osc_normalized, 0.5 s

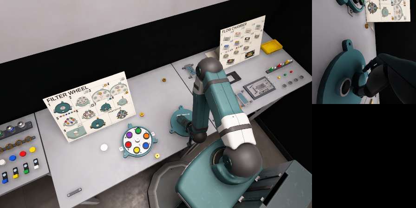R 345 -174 888, 9 -58 -81, 99 16 0, 32, tips 16 14 124, 15 79 126, 6 44 74. Base. Camera 178 338 1943, 31 -37 -88, -65 -75 9

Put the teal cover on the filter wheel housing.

[-0.014, -0.006, 0.000, 0.094, 0.012, -0.090, 0.32, 0.000, 0.000, 0.000, 0.000, 0.000, 0.000, 0.000, 0.000, 0.000, 0.000, 0.000, 0.000]
